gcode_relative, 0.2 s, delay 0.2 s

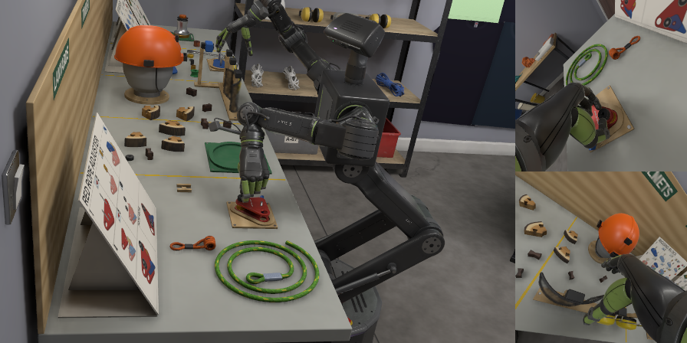R 394 -305 1080, 0 1 -100, 100 -9 0, 96, tips 15 -12 123, 21 106 124, 4 106 125, -13 107 122, -28 104 102. L 391 465 891, -1 -1 -100, 6 -100 1, 10, tips 16 -29 107, 18 -63 109, 6 -45 63, -10 -43 56, -22 -42 51. Base. Camera 570 1849 1659, -13 -89 -44, -99 9 12

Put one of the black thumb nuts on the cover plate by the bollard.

T1 G91 G1 X-0.4 Y0.1 Z0.2
T2 G91 G1 X0.9 Y0.8 Z0.2 A0.2 B0.1 C-7.7 S0.0
T2 M100 (thumb) -0.6 1.1 0.0
T2 M100 (index) -0.9 -1.0 0.1
